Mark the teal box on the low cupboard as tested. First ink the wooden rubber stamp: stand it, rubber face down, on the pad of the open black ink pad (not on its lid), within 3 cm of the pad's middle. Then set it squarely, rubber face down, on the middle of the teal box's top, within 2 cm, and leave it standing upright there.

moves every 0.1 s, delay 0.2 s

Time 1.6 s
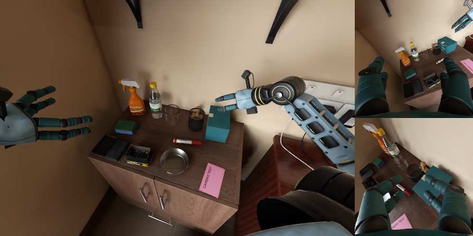C546 R544603368455570555588522543050t519466630i519532631m481532631r481467631e610585277 L431568320543537582580526447112t519566631i519434631m481434631r481566631e410610230

R481506519494515494500e499421548
R488504516495513494500e490392543
R492504515495513495500e473384540
R488507518494514494500e451403543
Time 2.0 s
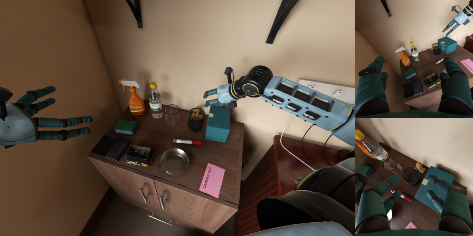C546 R537606376472578555596517524056t519464631i519536631m481536631r481464631e610558294 L431568320543537582580526447112t519566631i519434631m481434631r481566631e410610229

R479511523492516494500e435432546
R474517526491517493500
R473521528491518493500
R477526529491518492500
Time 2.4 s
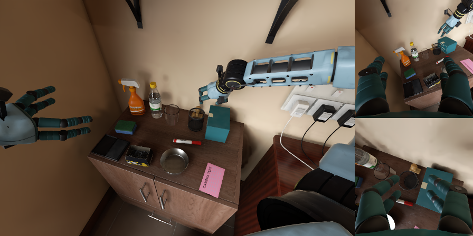C546 R533611385489585552599510503056t519464631i519536631m481536631r481464631e590530310 L431568320542537582580526447112t519566631i519434631m481434631r481566631e410609230

R482530527491518493500
R488532523494513495500
R493531518497507498500
R498524512
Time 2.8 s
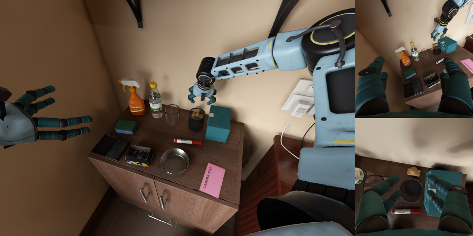C546 R527621394507590542598501482056t519464631i519536631m481536631r481464631e568532322 L431568320543537582580526447112t519566631i519434631m481434631r481566631e410609229

R501516507
R501507503501500500500
hold
hold
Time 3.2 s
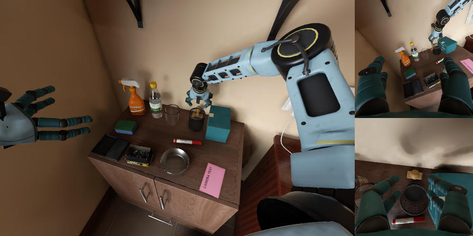C546 R526628398509591541598500480056t519464631i519536631m481536631r481464631e563537324 L432568320543537582580526447112t519566631i519434631m481434631r481566631e410609229

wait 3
R500499498
R500499497
hold
hold
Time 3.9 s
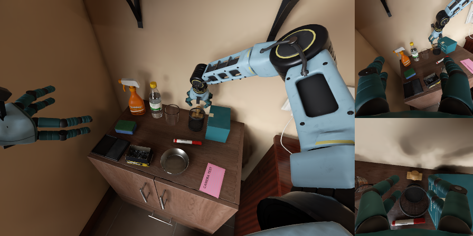C546 R526628398509591541598500480056t519464631i519536631m481536631r481464631e563537324 L432568320543537582580526447112t519566631i519434631m481434631r481566631e410609229

hold
R500494497
R500488494
R499476488
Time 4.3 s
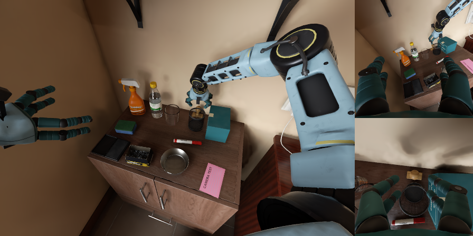C546 R526627397509591541598500480056t519464631i519536631m481536631r481464631e563537324 L432568320543537582580526447112t519566631i519434631m481434631r481566631e410609229

R500467482
R504459475499501500500
R511457468
R519460463
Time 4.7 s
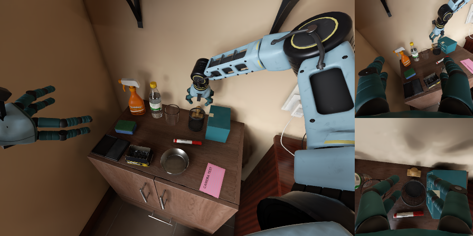C546 R527618392509591542598500479056t519464631i519536631m481536631r481464631e568530321 L432568320543537582580526447112t519566631i519434631m481434631r481566631e410609229

R527466460
R534475459498501500500
R537482458
R537487460
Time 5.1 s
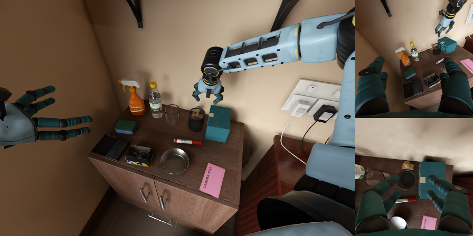C546 R537604377508591541598501478056t519464631i519536631m481536631r481464631e583523311 L431568320543537582580526446112t519566631i519434631m481434631r481566631e410609229

R535489463
R529492468e538521472
R523494474498501499500
R516496481
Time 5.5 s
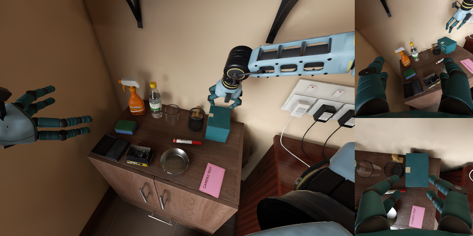C546 R548601366508591541598501478056t519464631i519536631m481536631r481464631e600528299 L431568320543537582580526446112t519566631i519434631m481434631r481566631e410609230

R511497488
R506498493499500499500
hold
hold
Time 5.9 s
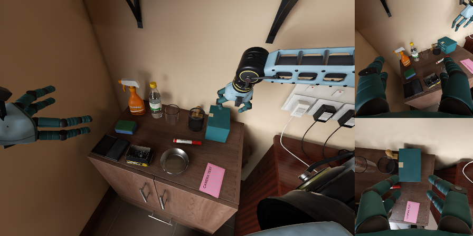C546 R552600362508592539597501478056t519464631i519536631m481536631r481464631e605531294 L431568320543537582580526446112t519566631i519434631m481434631r481566631e410609230

hold
R500499498
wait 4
R500499498
hold
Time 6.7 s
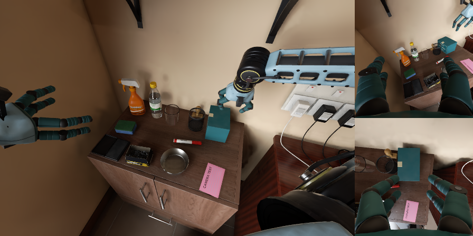C546 R552600361509592539598500478056t519464631i519536631m481536631r481464631e605531294 L431568320543537582580526447112t519566631i519434631m481434631r481566631e410609230

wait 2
R500499499
R504499502501502501500e503507500
R510500506501505502500e507516499
R517502511501507503500e511527498
R520505514501509505500e511536499
R517510516500509506500e509548503
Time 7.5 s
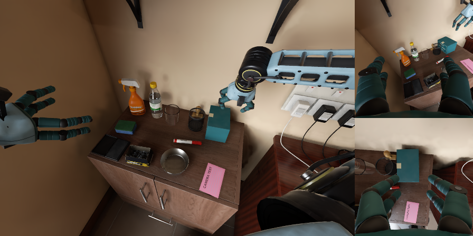C546 R555600364509592539596502473056t519464631i519536631m481536631r481464631e608536293 L431568320543537582580526447112t519566631i519434631m481434631r481566631e410609230

R508516518499508506500e503555510
R494521519498505504500e493560519 Le500499501
R478522519497502503500e482558527
R461516519498498501500e470552534
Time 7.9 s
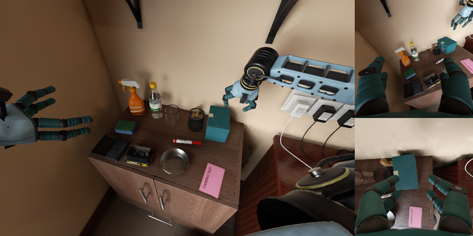C546 R559606370505593537593509464056t519464631i519536631m481536631r481464631e609553295 L431568320543537582580526447112t519566631i519434631m481434631r481566631e410610230

R449508519499494498500e461539539
R443499517501492495500e456525540
R444491515502491493500e456513537
R451486511504491493500e460505531
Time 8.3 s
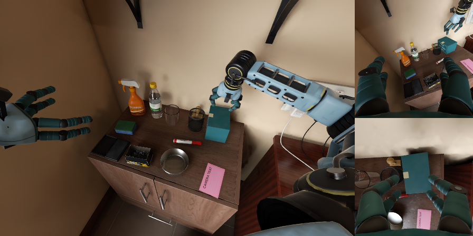C546 R544610377504594534595507468056t519464631i519536631m481536631r481464631e598569307 L431569320543537582580526447112t519566631i519434631m481434631r481566631e410610229

R462486508504493494500e468499523
R476489504504495496500
R488493501
R496497500501499499500
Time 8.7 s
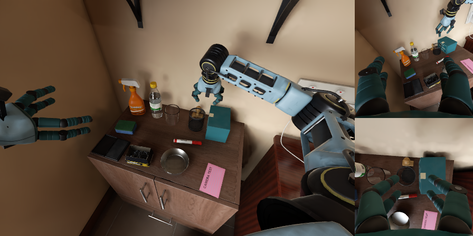C546 R530606381509592538597500477056t519464631i519536631m481536631r481464631e586569316 L432568320543537582580526447112t519566631i519434631m481434631r481566631e410609229

hold
hold
hold
R498503503
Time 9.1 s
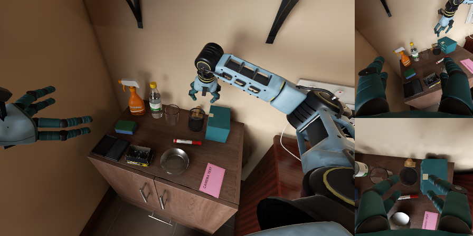C546 R528605381509592539598500478056t519464631i519536631m481536631r481464631e585569317 L431568320543537582580526447112t519566631i519434631m481434631r481566631e410610229

R497508508
R495518518
R494527525
R495536529
R497540527
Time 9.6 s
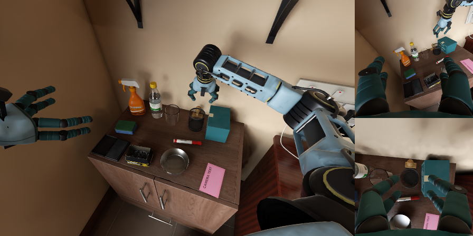C546 R527610386509592538597500478056t519464631i519536631m481536631r481464631e581571319 L431568320543537582580526447112t519566631i519434631m481434631r481566631e410610229

R500538522
R502532516
R503523510
R502515505
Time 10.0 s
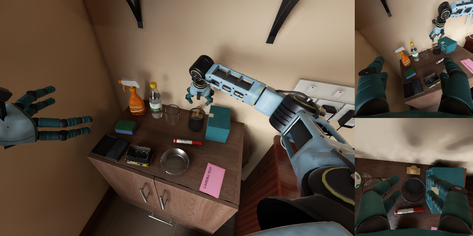C546 R526623395509592538597499478056t519464631i519536631m481536631r481464631e575575320 L431568320543537582580526447112t519566631i519434631m481434631r481566631e410610229

R501507502
hold
hold
hold
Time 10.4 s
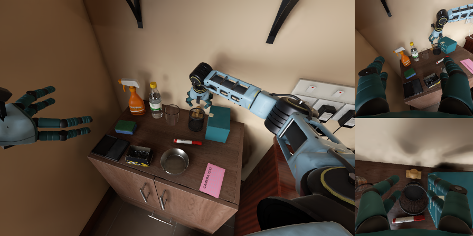C546 R527629398509592538597500478056t519464631i519536631m481536631r481464631e574576320 L431568320543537582580526447112t519566631i519434631m481434631r481566631e410610229

R500504502t500506500i500495500m500495500r500506500
R501509506t500510500r500510500
R502517511t500505500i500495500m500495500r500505500
R504523514t500505500i500495500m500495500r500505500
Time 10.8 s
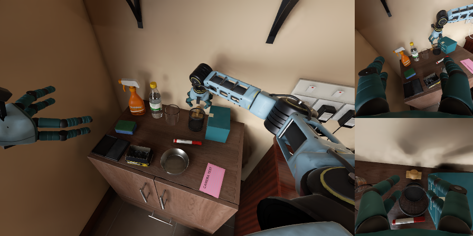C546 R527630399509592539598500478048t519469631i519533631m481533631r481468631e573577320 L431568320543537582580526447112t519566631i519434631m481434631r481566631e410610229

R504527513i500495500m500495500r500503500
R503528510i500495500m500495500
R502525507t500508498i500488497m500488497r500513497
R501521504t500501500i500499500m500499500r500501500
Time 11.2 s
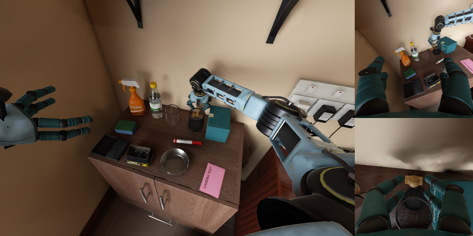C546 R528639404509592538597500478039t519473631i519528631m481528631r481473631e568579321 L431568320543537582580526447112t519566631i519434631m481434631r481566631e410610229

R501514502t500509498i500486496m500486496r500514496
R500509501t500497501i500504501m500504501r500496501
R500504500
Rm500507502r500492502
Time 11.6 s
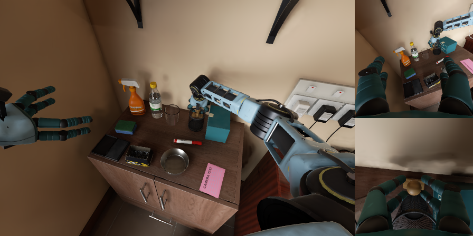C546 R529646405509592538598500478023t519479630i519519629m481519629r481482629e565581321 L431568320543537582580526447112t519566631i519434631m481434631r481566631e410610229

hold
hold
hold
Rt500504500i500496500m500496500r500505500
Rr500505500
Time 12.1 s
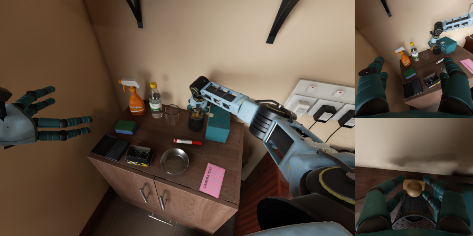C546 R529646405509592539598500478035t519474631i519526631m481525631r481474631e565581321 L431568320543537582580526447112t519566631i519434631m481434631r481566631e410610229

Rt500504500m500496500
Rt500504500i500496500m500496500r500504500
Rt500504500i500496500m500496500r500504500
Rt500504500m500496500r500504500
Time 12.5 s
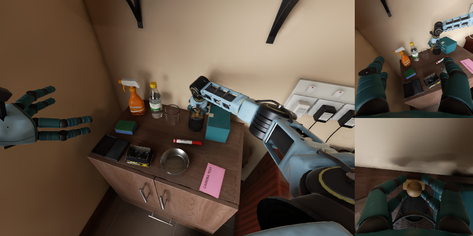C546 R529646405509592539598500478027t519479631i519522631m481521631r481479631e565581321 L431568320543537582580526447112t519566631i519434631m481434631r481566631e410610229

Rt500504500i500496500m500496500r500504500
Rt500504500m500496500r500504500
Rt500504500i500496500m500496500r500504500
Rt500504500m500496500r500504500
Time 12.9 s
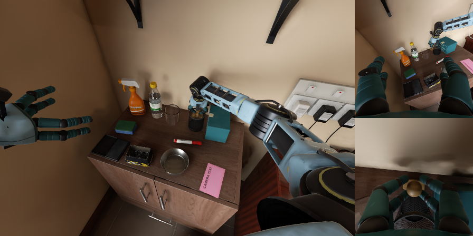C546 R529646405509592539598500478017t519484631i519518630m481517631r481484631e565581321 L431568320543537582580526447112t519566631i519434631m481434631r481566631e410610229

Rt500504500i500496500m500496500r500504500
Rt500504500m500496500r500504500
Ri500496500m500498500
Rt500499500m500501500r500499500
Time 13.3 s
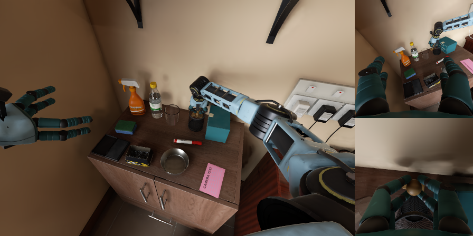C546 R529646405509592539598500478009t519489631i519514630m481513631r481488631e565581321 L431568320543537582580526447112t519566631i519434631m481434631r481566631e410610229

Rt500501500i500500501m500498500r500501500
Rt500504499i500496499m500493498r500506498
Rt500505498i500496498m500492497r500508497
Rt500505498i500495497
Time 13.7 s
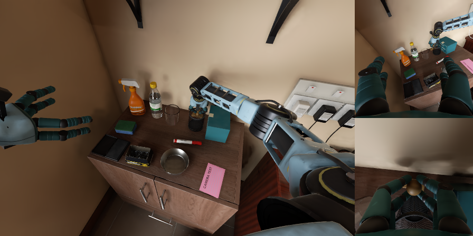C546 R529646405509592539598500478007t519489631i519512631m481513631r481489631e565581321 L431568320543537582580526447112t519566631i519434631m481434631r481566631e410610229

Ri500495498
Rm500494498
hold
hold
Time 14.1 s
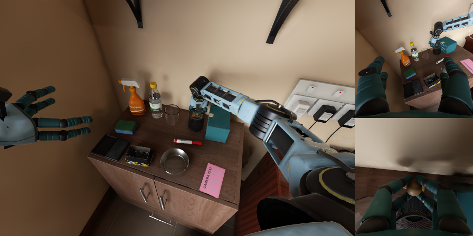C546 R529646405509592539598500478003t519492630i519511630m481511630r481491630e565581321 L431568320543537582580526447112t519566631i519434631m481434631r481566631e410610229

R500493498
R499484496
R499469496
R499455496
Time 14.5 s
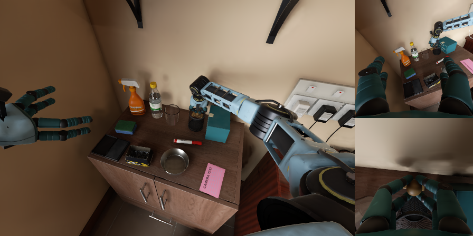C546 R529644405509592539598500478003t519492630i519511630m481510630r481491630e566581321 L431568320543537582580526447112t519566631i519434631m481434631r481566631e410610229

R499444496500498500500
R496440493500495500500
R486444484500490500500
R476453474500486500500
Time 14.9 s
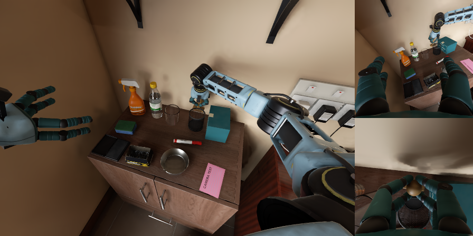C546 R528627404508592539598500480003t519492630i519511630m481510630r481491630e571575321 L431568320543537582580526447112t519566631i519434631m481434631r481566631e410610229

R466470463499483500500
R459485457499481500500
R454498455499480500500
R451504456499479500500
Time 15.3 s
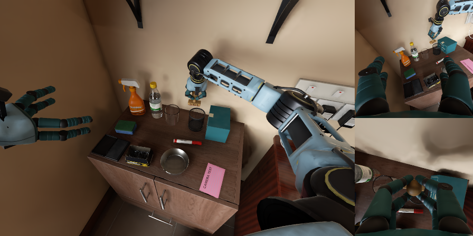C546 R517614393500591541600500499003t519492630i519511630m481510630r481491630e575572321 L431568320543537582580526447112t519566631i519434631m481434631r481566631e410610229

R449506459499478500500
R446507462499478500500
R444508466499478500500
R442508470499478501500
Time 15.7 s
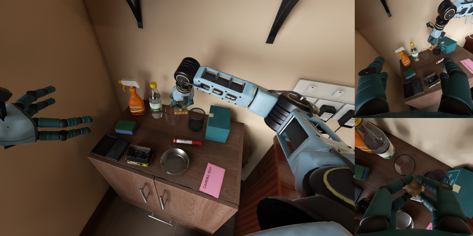C546 R497617377489592539596499528003t519492630i519511630m481510630r481491630e572575321 L431568320543537582580526447112t519566631i519434631m481434631r481566631e410610229

R442509473500478501500
R441509475500478501500
R441508476500478500500
R440508476500478501500
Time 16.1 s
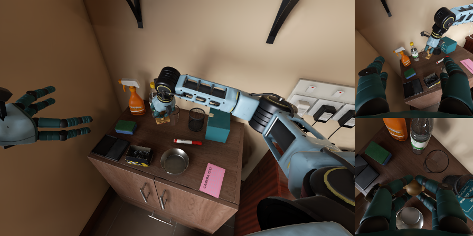C546 R478620369480592535587500550003t519492630i519511630m481510630r481491630e561577323 L432568320543537582580526447112t519566631i519434631m481434631r481566631e410610229

R440508476500479501500
R440508476500480501500
R441509477500481501500
R442511477501483501500
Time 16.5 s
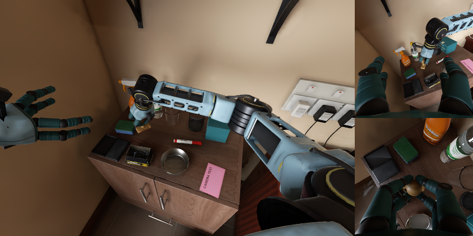C546 R454624359472592527569500573003t519492630i519511630m481510630r481491630e545578323 L432568320543537582580526447112t519566631i519434631m481434631r481566631e410610229

R445516478501487501500
R451520480501491501500
R464525485
R477527490
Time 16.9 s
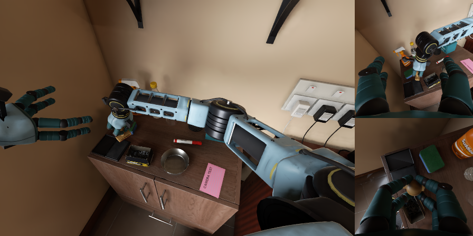C546 R436629353468592523557500582003t519492630i519511630m481510630r481491630e528579319 L432568320543537582580526447112t519566631i519434631m481434631r481566631e411610229

R489523495
R497517498
R501509500
hold
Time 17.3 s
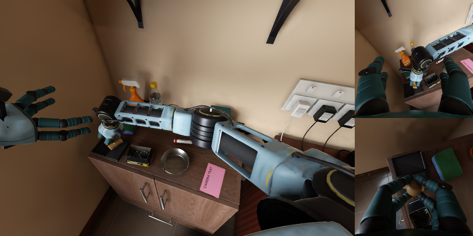C546 R430637350467592522556500583003t519492630i519511630m481510630r481491630e521581315 L432568320543537582580526447112t519566631i519434631m481434631r481566631e411610229

hold
hold
R501499499
hold
R502499500
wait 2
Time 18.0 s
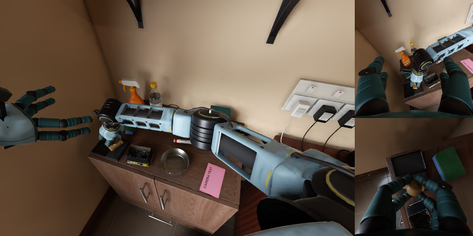C546 R430639351467592523556500583003t519492630i519511630m481510630r481491630e521581315 L432568320543537582580526447112t519566631i519434631m481434631r481566631e411610229

hold
R502503499
R502507499
R502510499
R501511499
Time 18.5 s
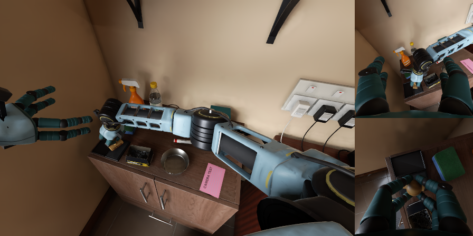C546 R430639351467592523556500583003t519492630i519511630m481510630r481491630e521582315 L432568320543537582580526447112t519566631i519434631m481434631r481566631e411610229

R501510499
R501508499
R502505499
hold
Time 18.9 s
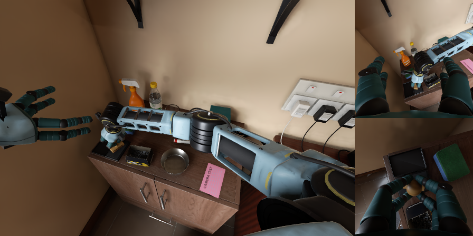C546 R430643351467592522556500583003t519492630i519511630m481510630r481491630e521583314 L432568320543537582580526447112t519566631i519434631m481434631r481566631e411610229

hold
R501501500
hold
hold
hold
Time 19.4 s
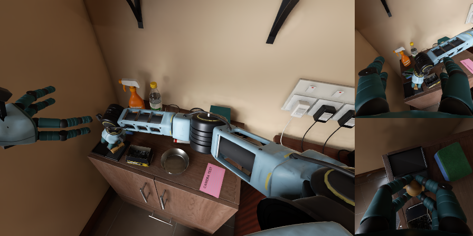C546 R430644351467592523556500583002t519492630i519510630m481509630r481492630e521583314 L432568320543537582580526447112t519566631i519434631m481434631r481566631e411610229

Rt499500500i500498499m500498499r500502499
Rt499493501i500505500m500505500r500495501
Rt500485501i500512501m500514501r500486501
Rt500484501i500515501m500516501r500484501
Rt500487500m500513501r500487501
Rt500494500r500493500
Rt500498500m500503500
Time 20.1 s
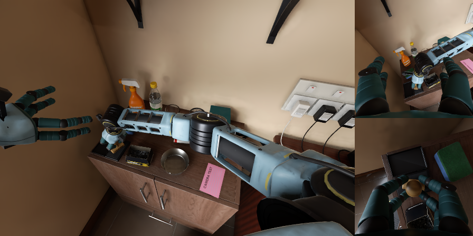C546 R430644351467592523556500583028t519478631i519522631m481521631r481479631e521583313 L432568320543537582580526447112t519566631i519434631m481434631r481566631e411610229

hold
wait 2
R501498500t500505500i500495500m500495500r500505500
R501497500
R500496501t500505500m500495500
